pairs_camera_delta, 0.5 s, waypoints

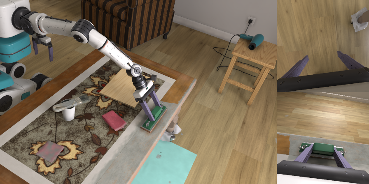R 90 112 1393, 43 84 33, -49 52 -70, 79. L -682 -260 1944, -12 75 65, 87 40 -30, 128. Base. Camera 1528, 12 -75 -65

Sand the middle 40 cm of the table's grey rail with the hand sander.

R: position x=-25 y=+31 z=-6 rotation rx=+0.9 ry=-1.3 rz=+1.1 grip=-10 | L: position x=+1 y=+0 z=+0 rotation rx=+0.1 ry=-0.1 rz=+0.2 | base forward=+0 left=+0 turn_left=+0.1
